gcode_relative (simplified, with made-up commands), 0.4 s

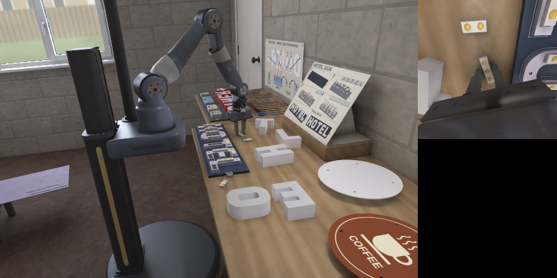R 458 154 17, -1 0 -100, -96 -26 1, 27. Base. Camera 151 -1136 540, 10 92 -38, 99 -14 -7

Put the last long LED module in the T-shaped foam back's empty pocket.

G91 G1 X-0.4 Y0.6 Z-0.4 A0.0 B0.0 C0.0 S7.8
